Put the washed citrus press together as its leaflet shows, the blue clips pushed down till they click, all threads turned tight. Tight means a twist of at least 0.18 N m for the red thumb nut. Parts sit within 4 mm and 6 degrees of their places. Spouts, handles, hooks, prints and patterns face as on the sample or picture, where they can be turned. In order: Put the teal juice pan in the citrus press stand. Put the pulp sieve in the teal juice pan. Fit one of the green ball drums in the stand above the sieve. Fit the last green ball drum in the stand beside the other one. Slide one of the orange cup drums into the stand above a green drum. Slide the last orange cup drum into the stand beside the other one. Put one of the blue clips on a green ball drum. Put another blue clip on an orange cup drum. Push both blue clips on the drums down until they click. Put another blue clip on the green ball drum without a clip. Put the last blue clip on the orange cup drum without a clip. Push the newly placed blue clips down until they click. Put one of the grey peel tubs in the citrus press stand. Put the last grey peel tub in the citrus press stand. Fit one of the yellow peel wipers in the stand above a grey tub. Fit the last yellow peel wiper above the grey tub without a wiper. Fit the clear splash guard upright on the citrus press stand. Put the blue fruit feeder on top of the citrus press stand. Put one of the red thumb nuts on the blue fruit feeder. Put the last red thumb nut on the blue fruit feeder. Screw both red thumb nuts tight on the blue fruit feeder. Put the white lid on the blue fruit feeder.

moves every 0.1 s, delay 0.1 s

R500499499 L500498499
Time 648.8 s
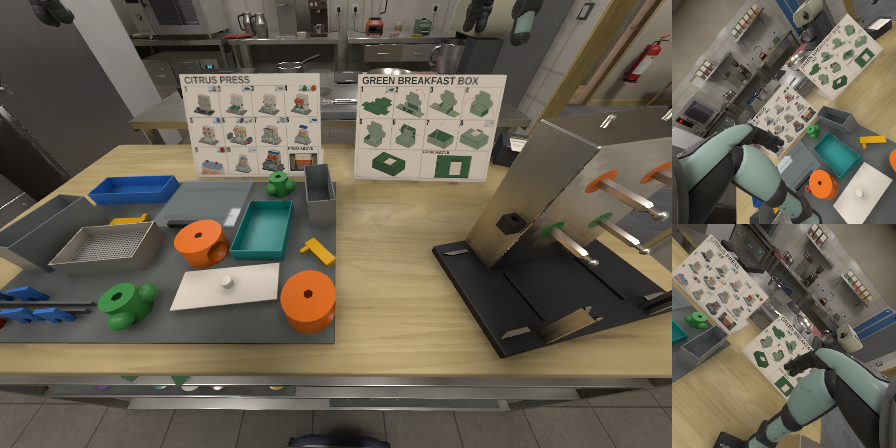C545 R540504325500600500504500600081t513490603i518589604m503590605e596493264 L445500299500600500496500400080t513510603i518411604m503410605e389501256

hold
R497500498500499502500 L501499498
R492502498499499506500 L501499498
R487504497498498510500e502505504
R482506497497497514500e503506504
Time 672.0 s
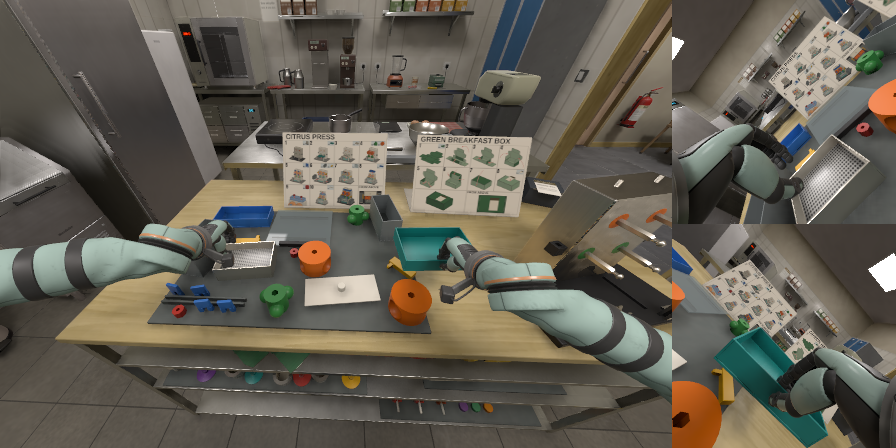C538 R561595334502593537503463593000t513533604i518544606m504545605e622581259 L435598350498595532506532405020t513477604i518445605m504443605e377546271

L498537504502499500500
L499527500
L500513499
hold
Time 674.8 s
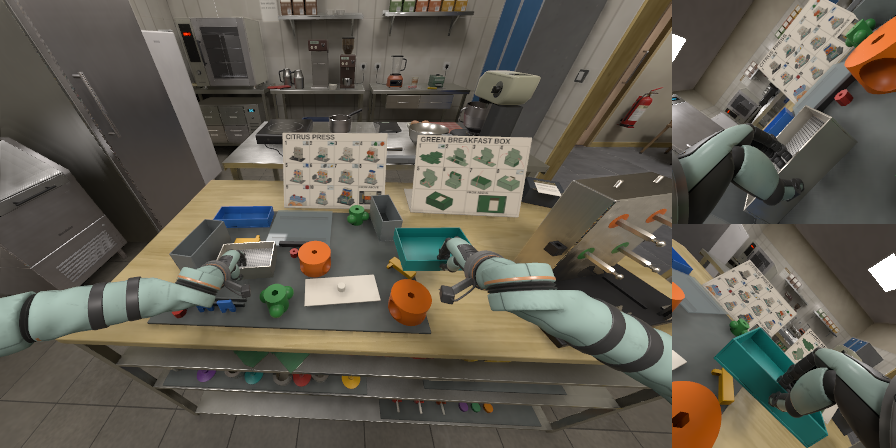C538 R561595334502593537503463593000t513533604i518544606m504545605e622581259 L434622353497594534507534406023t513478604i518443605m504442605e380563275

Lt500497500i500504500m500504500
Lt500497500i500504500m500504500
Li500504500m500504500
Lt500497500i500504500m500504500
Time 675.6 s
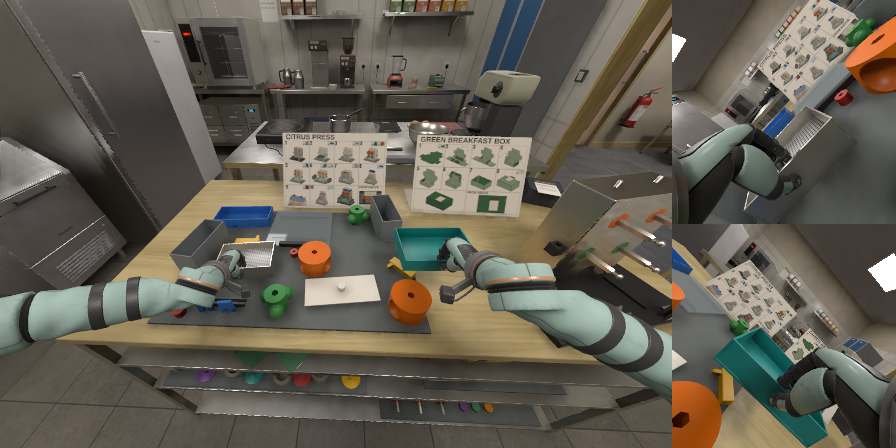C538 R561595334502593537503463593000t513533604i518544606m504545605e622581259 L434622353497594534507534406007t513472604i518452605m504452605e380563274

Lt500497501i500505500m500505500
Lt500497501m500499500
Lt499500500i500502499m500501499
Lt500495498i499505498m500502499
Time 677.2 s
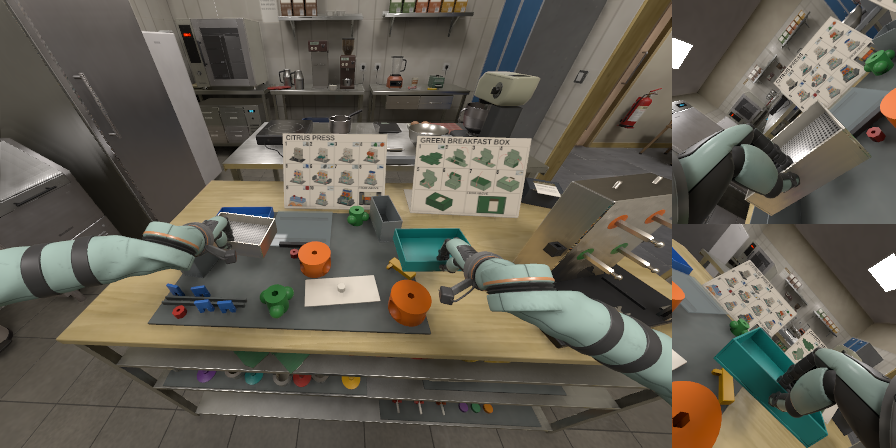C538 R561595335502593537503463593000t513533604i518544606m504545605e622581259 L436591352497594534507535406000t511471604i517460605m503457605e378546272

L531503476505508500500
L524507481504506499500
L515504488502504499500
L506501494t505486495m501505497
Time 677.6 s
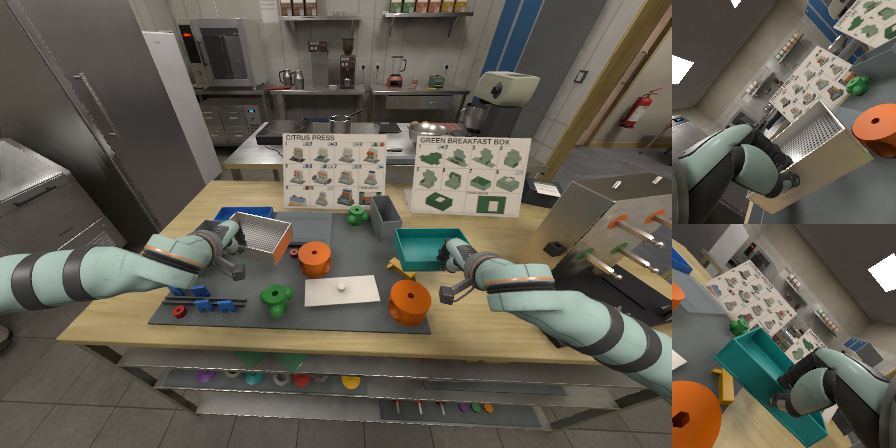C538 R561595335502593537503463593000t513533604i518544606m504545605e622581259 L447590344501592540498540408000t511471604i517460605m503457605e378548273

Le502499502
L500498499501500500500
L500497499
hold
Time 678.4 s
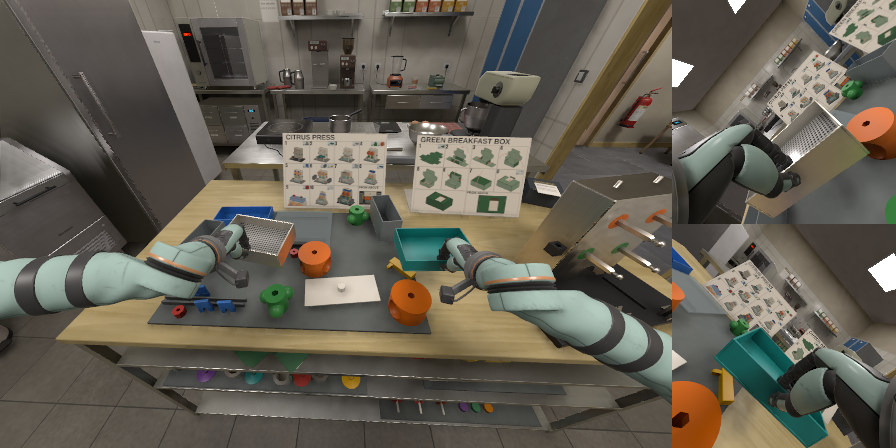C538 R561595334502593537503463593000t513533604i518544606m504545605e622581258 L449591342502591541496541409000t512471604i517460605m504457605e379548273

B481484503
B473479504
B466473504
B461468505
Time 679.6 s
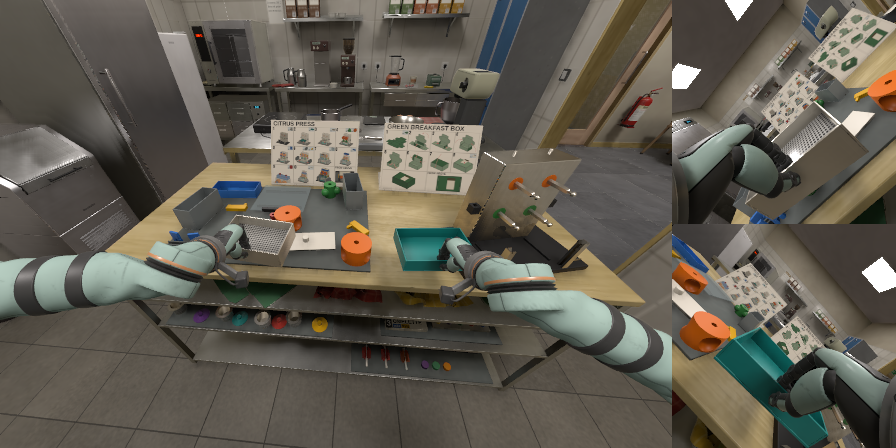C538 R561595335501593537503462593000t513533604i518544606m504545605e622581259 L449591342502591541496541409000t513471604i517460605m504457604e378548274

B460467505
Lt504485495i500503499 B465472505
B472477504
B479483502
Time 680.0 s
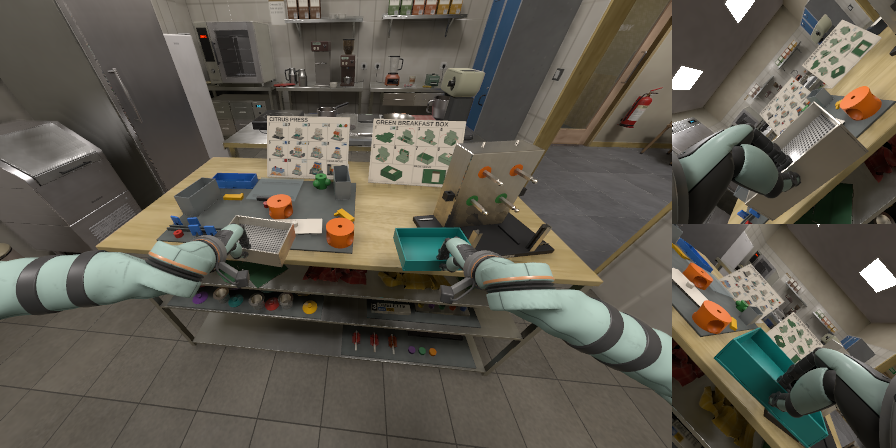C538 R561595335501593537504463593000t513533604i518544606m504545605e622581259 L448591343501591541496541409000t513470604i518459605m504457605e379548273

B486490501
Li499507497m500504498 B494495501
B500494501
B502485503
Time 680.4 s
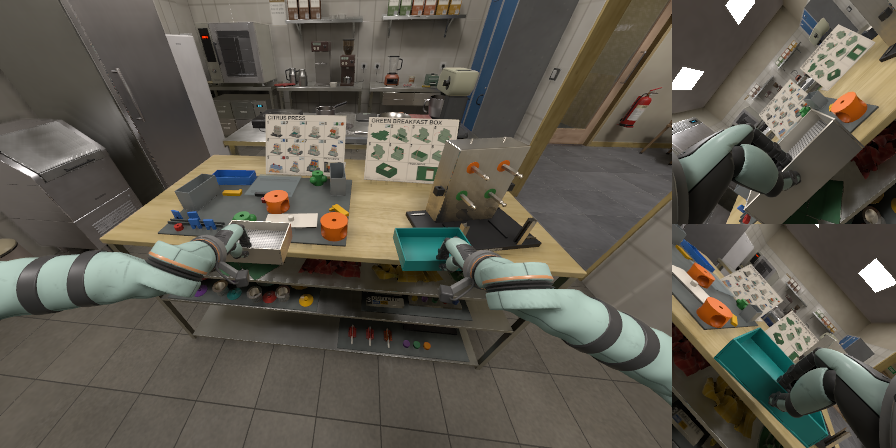C538 R561595335501593537503462593000t513533604i518544606m504545605e621581260 L448591343501591541496541409000t514470604i518457606m503457605e378548275

B502473505
B502461506
B503451507
B504444508
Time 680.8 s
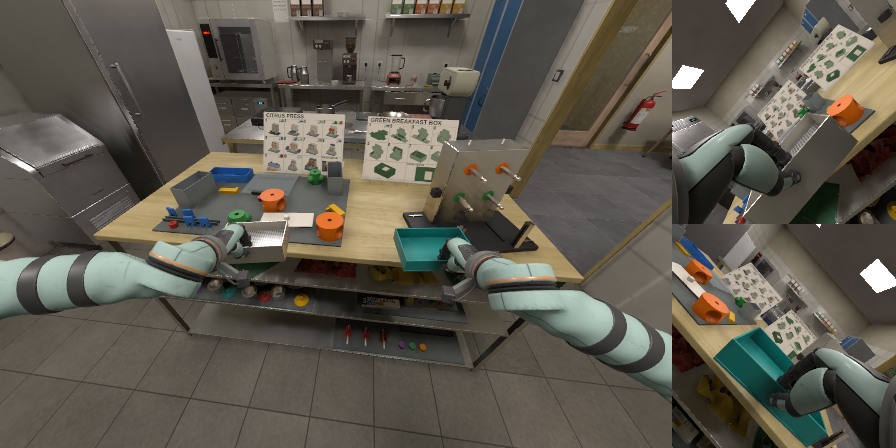C538 R562595334502593537503463593000t513533604i518544606m504545605e627581258 L450591342502591541496541409000t515469604i518456606m503457605e384548274

Rt502510496m500493495 B504440509
B504437510
B505437510
B505439510
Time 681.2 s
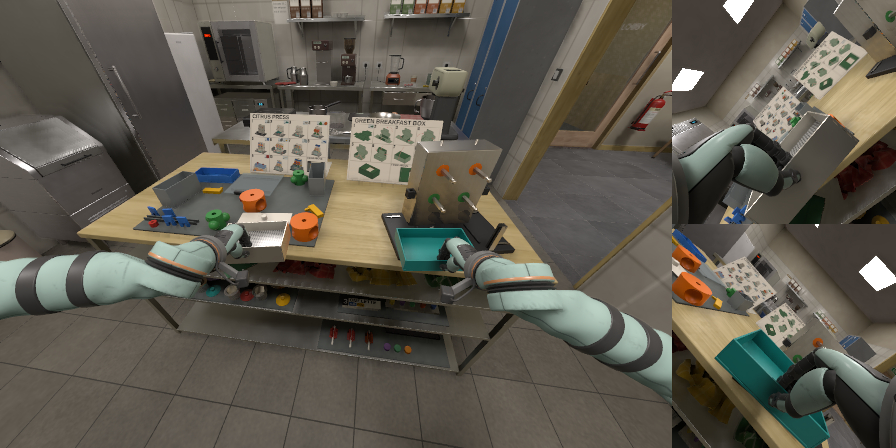C538 R561595335502593537503463593000t513533604i518544606m503544604e622581259 L449591342502591540496541409000t515469604i518457606m503457605e379548274

Rm501495497 B504443509
Lt501487495 B503449508
B503457507
B502468505
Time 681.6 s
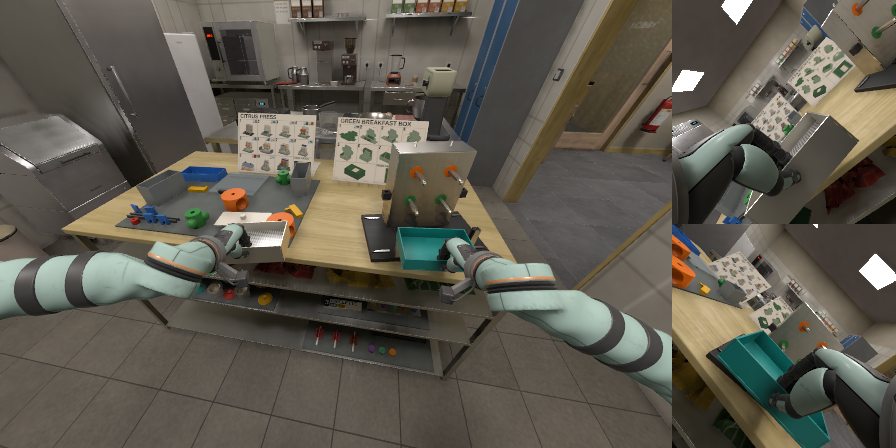C538 R561595334501593537504463593000t513532604i518544606m503544604e621581259 L448591342501591541496541409000t515469604i518456606m503457605e377548274

B501479503
B500491501
B500493501
B500485503
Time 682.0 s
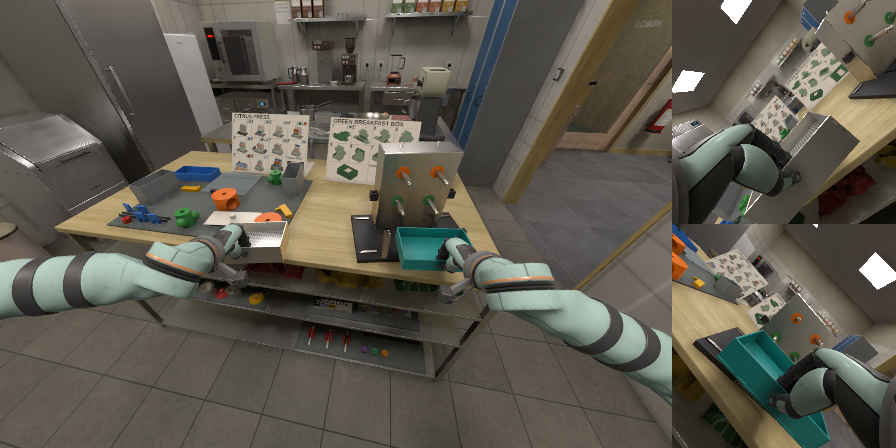C538 R560595334501593537504463593000t513532604i518544606m504544604e620581259 L448591342501591541496541409000t514469604i518456606m503457605e377548273

Lt500488495m501505497 B500473505
B500462506
B499452507
B499444508
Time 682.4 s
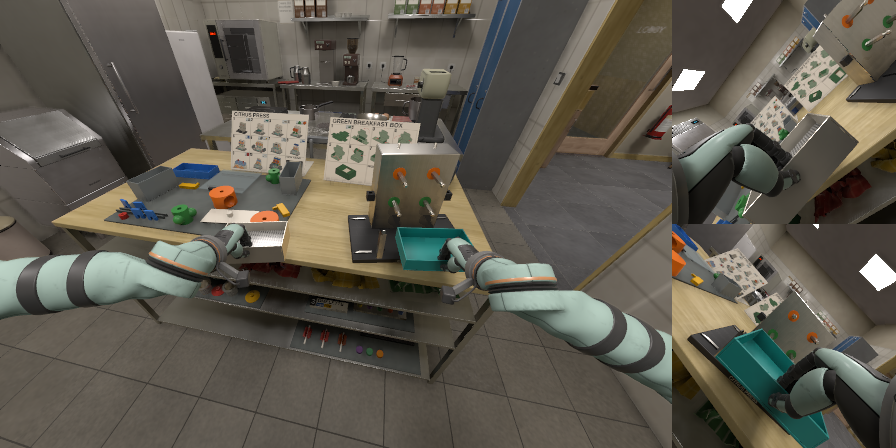C538 R562594334502593537503463593000t513532604i518544606m504544604e625581258 L450591342502591541496541409000t514469604i518456606m504457604e382548274

B499439509
B500436510
B500437510
B499439509
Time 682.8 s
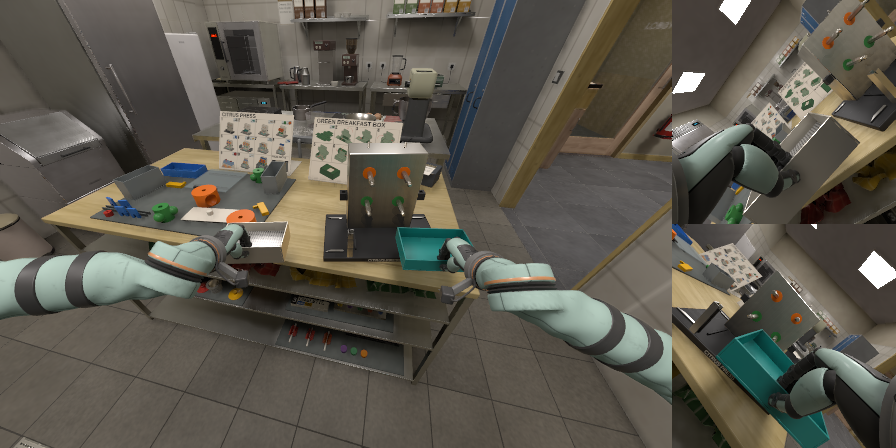C538 R561595335502593537503463593000t513532604i518544606m504544604e622581259 L449591342502591541496541409000t514469604i518457606m504457605e379548274

B499443508
B500449507
Rt501511496i499489495m500495498 B500457506
B499468505
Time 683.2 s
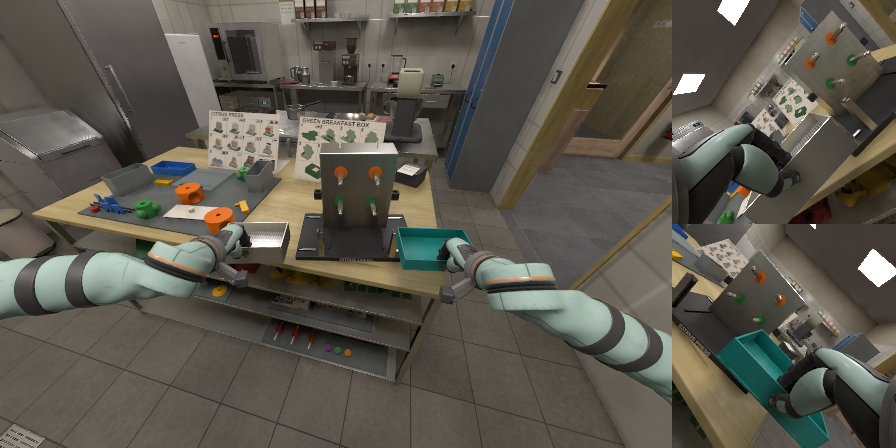C538 R561595335501593537504463593000t513532604i518544606m504544604e621581259 L448590342501591541496541409000t514469604i518457606m504457605e378548274

B499479504
hold
hold
hold
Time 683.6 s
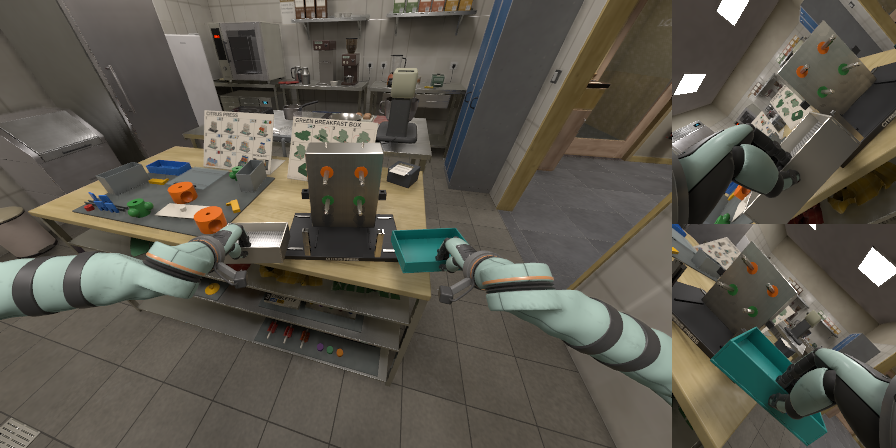C538 R560595334501593537503463593000t513532604i519542605m503544605e620581259 L448591342501591541496541409000t514469604i518457606m504457605e377548273

hold
hold
hold
hold
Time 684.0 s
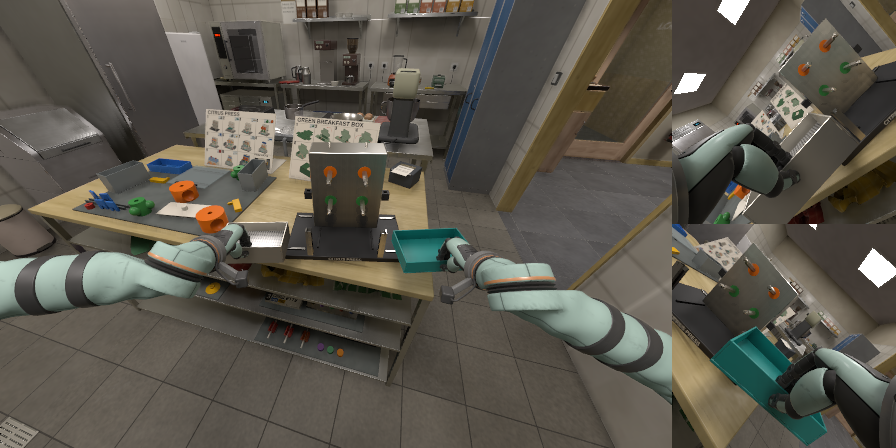C538 R561595334502593537503463593000t513532604i519542605m503544605e623581259 L449591342502591541496541409000t514469604i518457606m504457605e379548274

hold
hold
hold
R490501499
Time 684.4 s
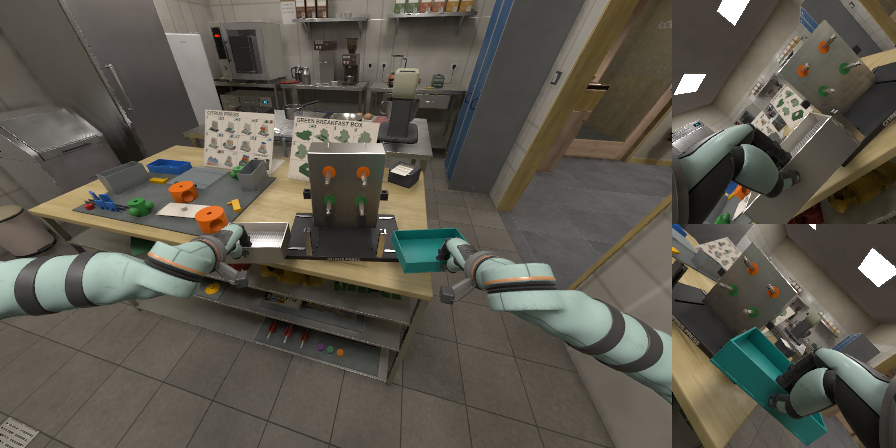C538 R561595334502593537503463593000t513532604i519542605m503544605e622581259 L449591342502591541496541409000t514469604i518457606m504457605e379548274

R480505499
R468508499501501500500
R458511499
R453512499501501500500
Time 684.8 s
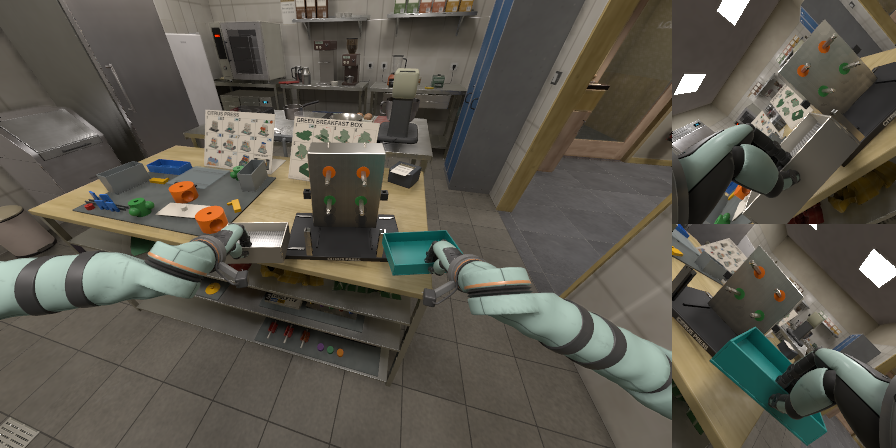C538 R553598335502593537504463593000t513532604i519542605m503544605e615587264 L449591342502591541496541409000t514469604i518457606m504457605e379548274

R453512499e457523523
R454512499500501501500e457519520
R454513499500502501500e456517516
R454513499e456514513
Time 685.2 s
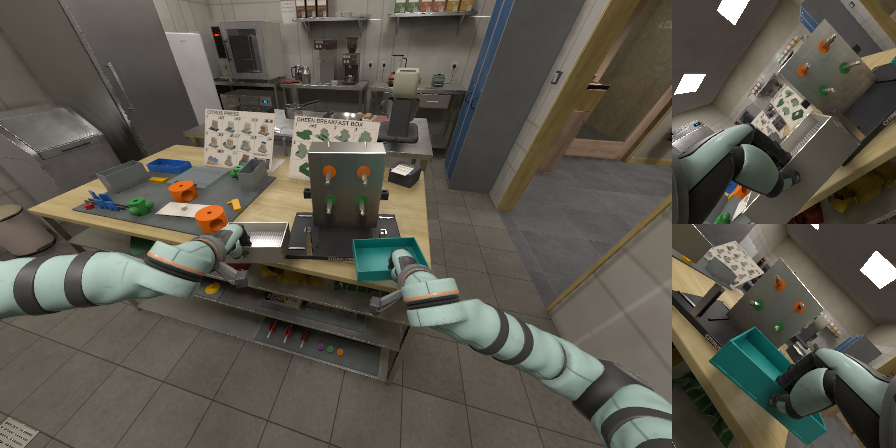C538 R530605335502593537506463593000t513532604i519542605m503544605e591600276 L449591342502591541496541409000t514469604i518457606m504457605e379548273

R454513499501501500500e458510511 Lt499488496i499508497
R457514502e461505510
R462514508501501501500e468500510
R476515519e481492512
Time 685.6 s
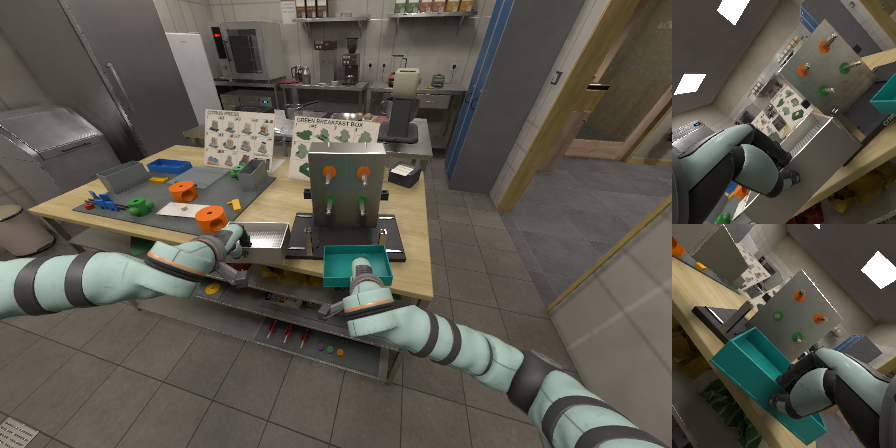C538 R512611336504593538508462592000t513532604i519542605m503544605e577603279 L449591342502591541496541409000t513469604i519457606m504457605e379548274

R491516528t503512496m501494496e494486514
R500513527
R503508520
R503502510
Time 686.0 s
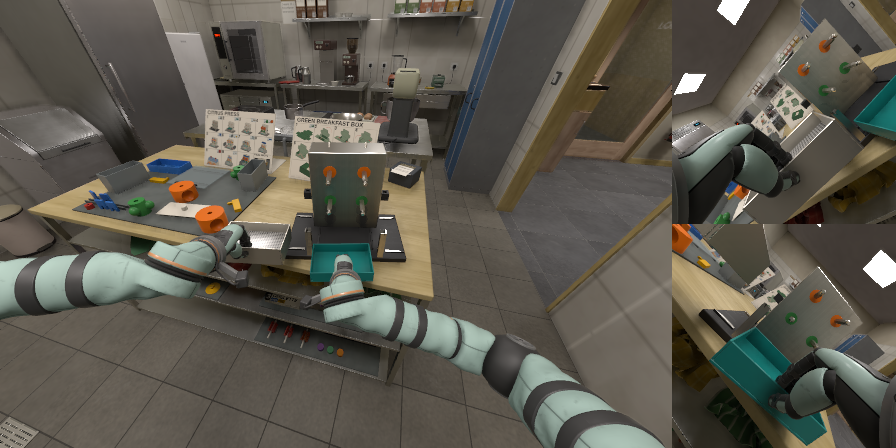C538 R505618346504592538509462592000t513532604i519542605m504544605e572599284 L449591342502591541496541409000t513469604i519457606m504457605e379548274

R502499503
hold
hold
Lt501487496
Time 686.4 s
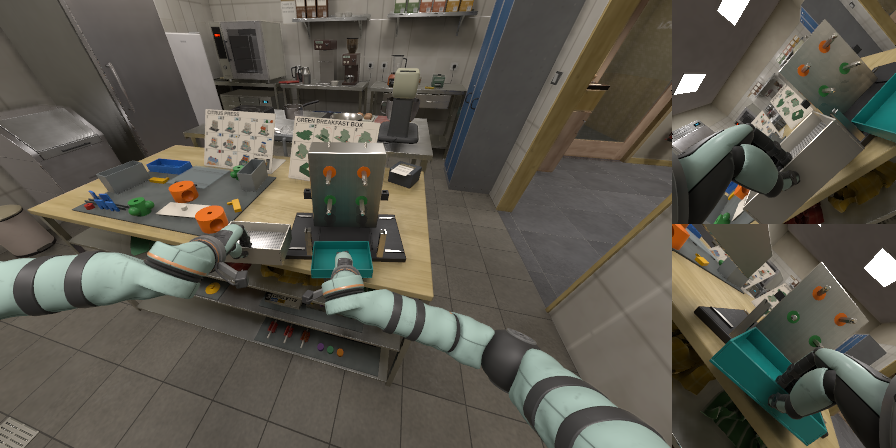C538 R505620349503592538509462592000t513532604i519542605m504544605e572598285 L449591342502591541496541409000t513469604i519457606m504457605e379548274

hold
hold
hold
hold
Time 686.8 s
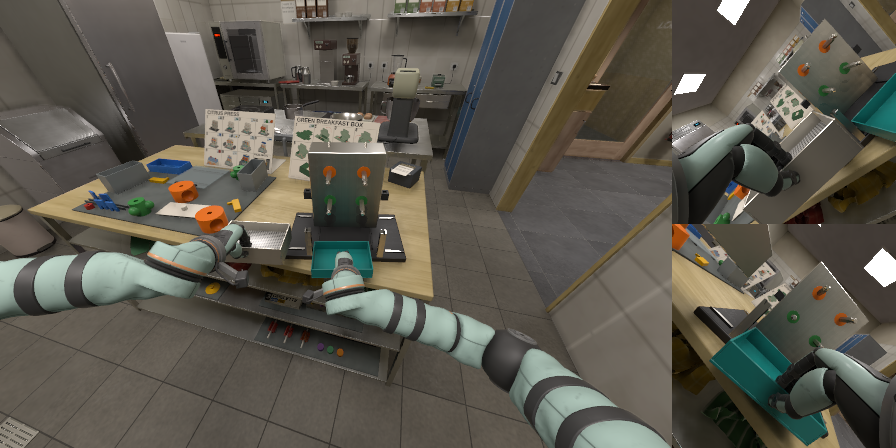C538 R505620349503592538509462592000t513532604i519542605m504544605e572598285 L449591342502591541496541409000t513469604i519457606m504457605e379548273

R502498498
hold
hold
hold
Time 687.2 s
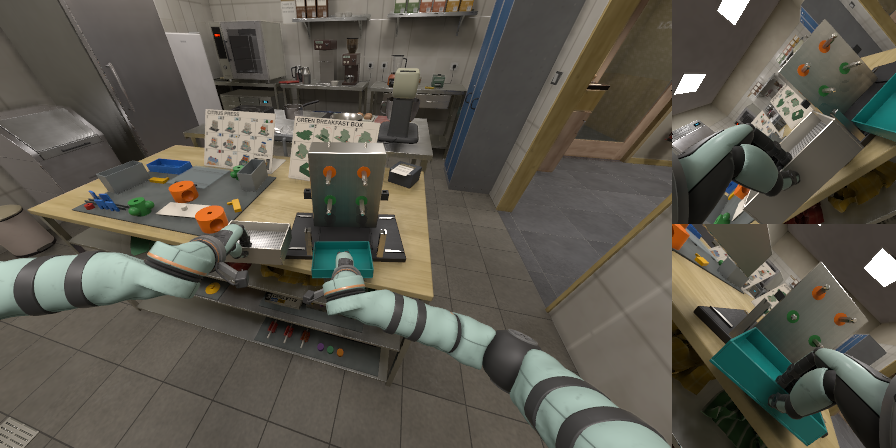C538 R505620349503592538509462592000t513532604i519542605m504544605e572598285 L449591342502591541496541409000t513469604i519457606m504457605e379548274

R503500502501501500500
R504503505502502500500 Lt502488495
R504504507502503500500
R504504508502503500500
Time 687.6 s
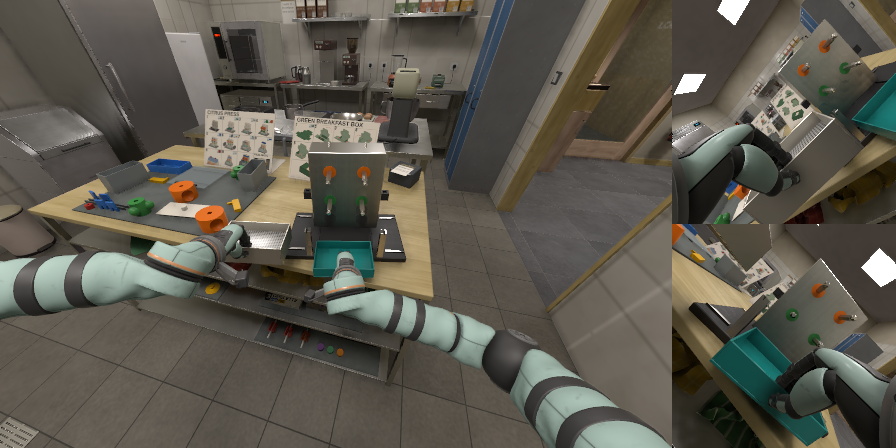C538 R506621351504592539511461591000t513532604i519542605m504544605e572598285 L449591342502591541496541409000t513469604i519457606m504457605e379548274

R503502509
R502499510
R501498514e498489508
R501498518e497487510
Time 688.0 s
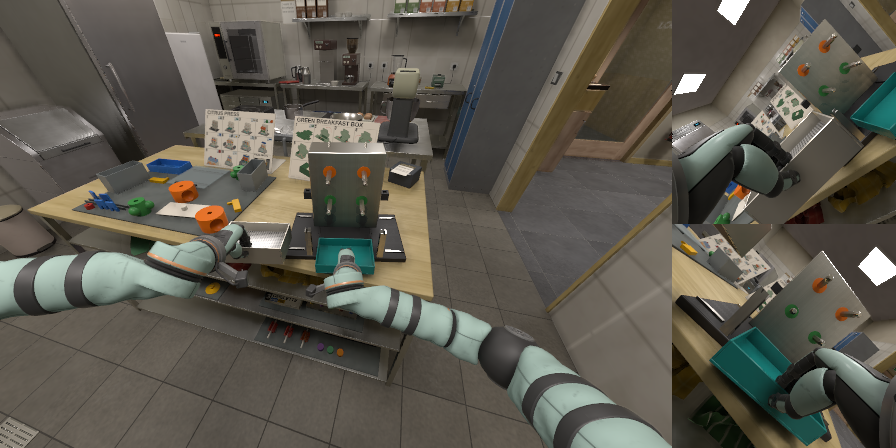C538 R507623356505591540512460591000t513532604i519542605m504544605e571597286 L449591342502591541496541409000t514469604i519457606m504457605e379548274

R502498523e495487510
R502498525e493487510
R502497526t504513496e491486510
R502497526e490486509
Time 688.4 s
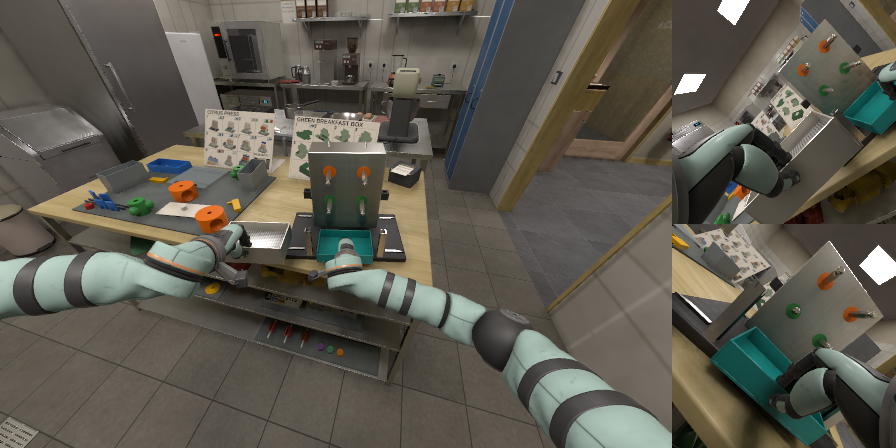C538 R508623367505591540512460591000t513532604i519542605m504544605e569591290 L449591342502591541496541409000t514469604i519457606m504457605e379548273

R502498522e490487507
R502498518
R502498513
R502498508
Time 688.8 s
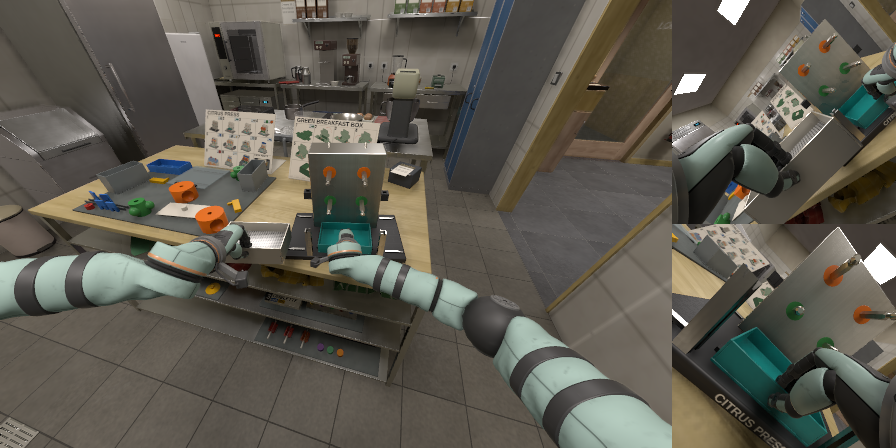C538 R508623377505592540512460591000t514532604i519543605m504544605e565586294 L449591342502591541496541409000t514469604i519457606m504457605e379548274

R502498504
Rt503513495m500495497
hold
hold
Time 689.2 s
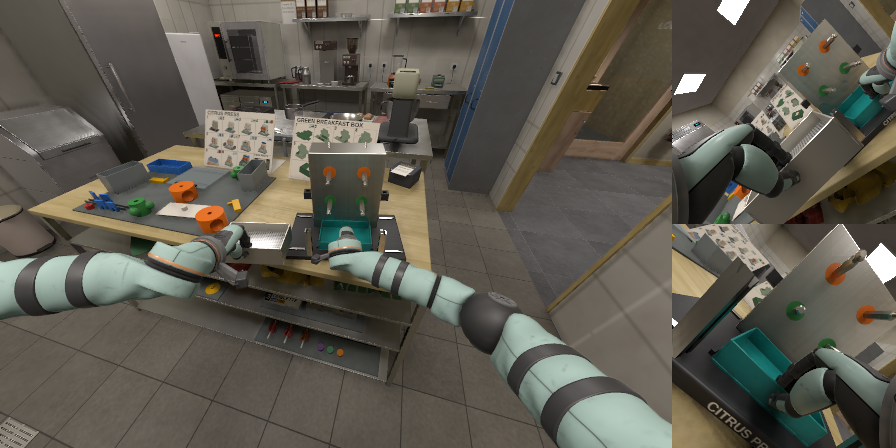C538 R508623379505591540512460591000t514532604i519543605m504544605e563585294 L449591342502591541496541409000t514469604i519457606m504457605e379548273

hold
Rt501506498i498495498m500497499
Rt500500501i500499500m501500500
Rt500499500i500501500m500501500
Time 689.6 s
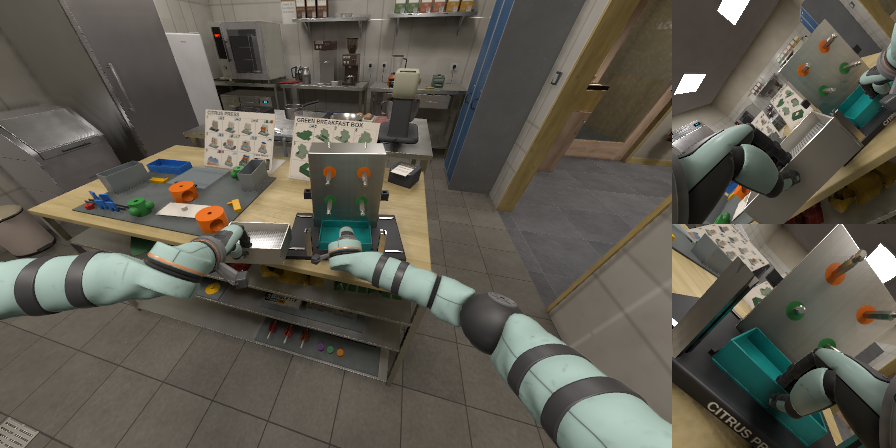C538 R508623379505591540512459591000t514532604i519543605m504545605e564585294 L449591342502591541496541409000t514469604i519457606m504457605e379548273

Rt500499500i501501500m500502500
Rt501498499i500502499m500502499
Rt501497500i500503500m500503500
Rt500491500i500511500m500508500
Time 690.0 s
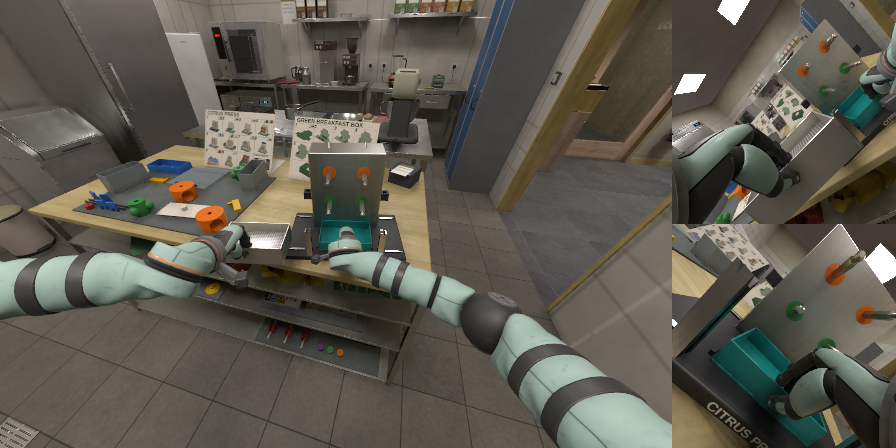C538 R508623379505591540512459591004t514529604i519545605m504547605e564585294 L449591342502591541496541409000t514469604i519457606m504457605e379548274

Rt499491500i499512500m500510500
Rt499494500
hold
Ri499501500
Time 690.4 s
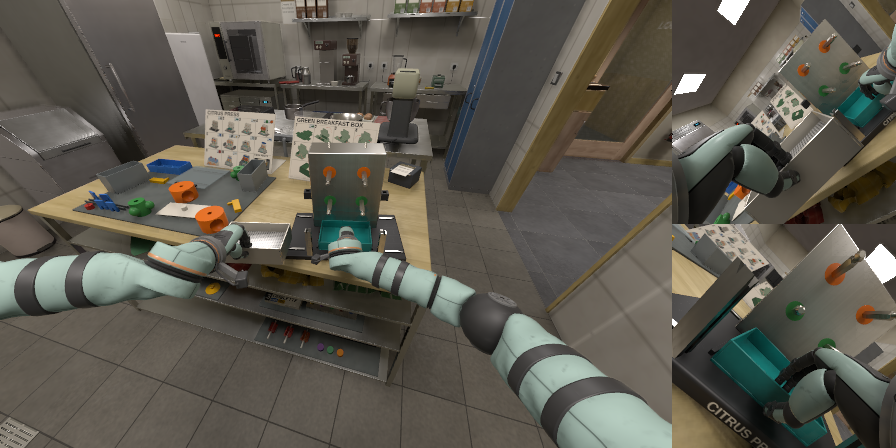C538 R508623379505591540512459590023t513521604i519557605m504557605e564585294 L449591342502591541496541409000t514469604i519457606m504457605e379548274

hold
R501493499
R501482499
R500473491
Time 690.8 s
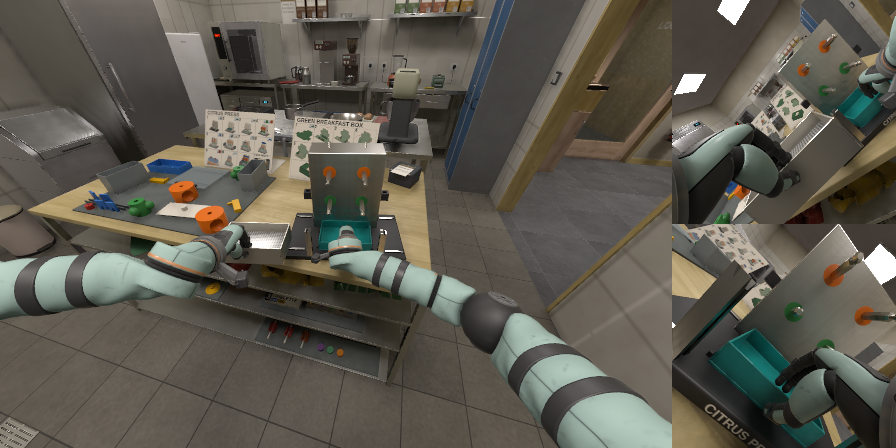C538 R508621379505591540512459591024t513521605i518557605m504558605e564585294 L449591342502591541496541409000t514469604i519457606m504457605e379548274

R500468476e513499500
R500467464e515504497
R500468456e512510494
R502470454499499500500e510512492
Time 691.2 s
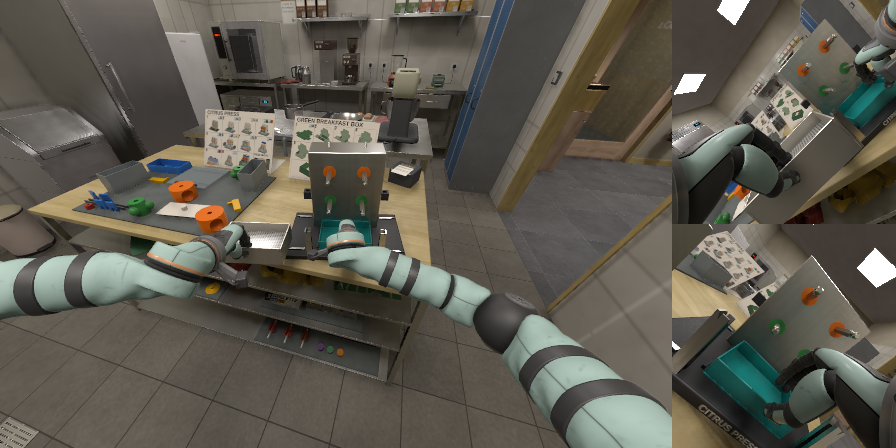C538 R508608368504591541512459590024t513521605i518557605m504558605e569585294 L449591342502591541496541409000t514469604i519457606m504457605e379548273

R506471454498498500500e511512491
R517474460497494499500 L507498499
R531480471494488497500 L517500498500499500500
R540484479492485497500 L531502498499497500500
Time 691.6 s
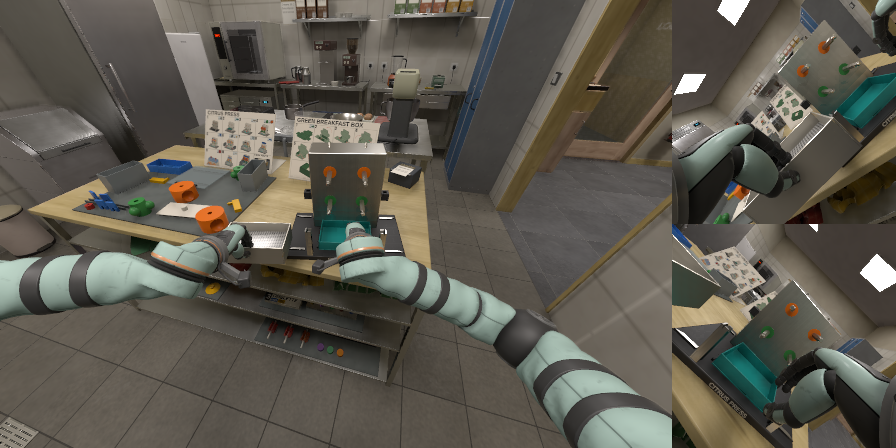C538 R513596350502592538505462592024t513521605i518557605m504558605e576590290 L451591342502591541496541409000t514469604i519457606m504457605e380548275

R544486482492483497500e554482487 L543504499498496499500
R544486483491483497500 L549505499498496499500
R543485483491483497500 L550506498498496499500e546518537
R542485483492483497500 L550505497498496499500e550515533
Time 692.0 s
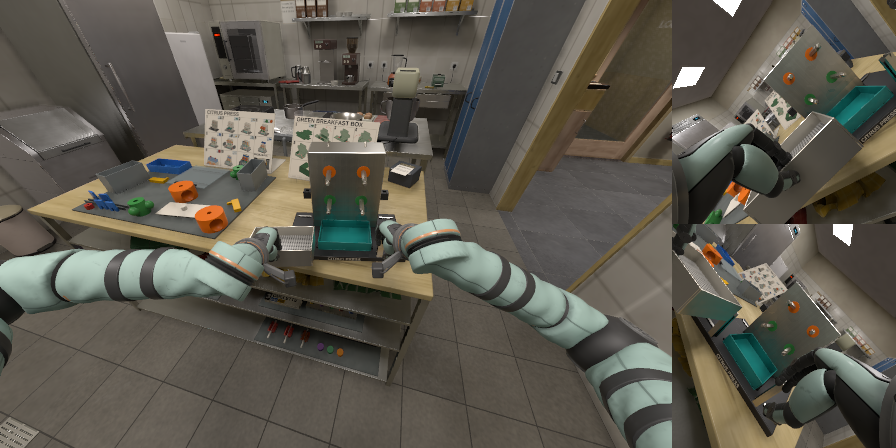C538 R531591342499596526480474594024t513521605i518557605m504558605e598583284 L469594342501593537502537407000t514469604i519457606m504457605e392556289

R542486483492483497500 L550505496499496499500e552513529
R537488485492486498500 L550506497499496499500t502488496i498508496m500506497
R528490488494489499500 L550505498498496499500
R517492493496493499500 L546506505498497499500
